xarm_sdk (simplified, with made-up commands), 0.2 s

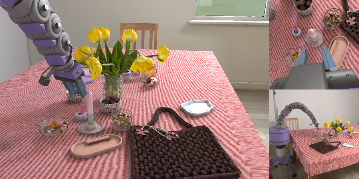R 677 -151 178, 44 -10 -89, -24 -97 -1, 40. Base. Camera -181 -592 534, 91 25 -34, 26 -97 0
arm.set_servo_cartesian([676.6, -151.0, 178.3, -179.6, -27.1, -13.8])
arm.set_gripper_position(362)
base.move(0.0, 0.0, 0.0)

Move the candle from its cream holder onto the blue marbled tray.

arm.set_servo_cartesian([693.4, -155.2, 163.1, -179.7, -29.0, -13.7])
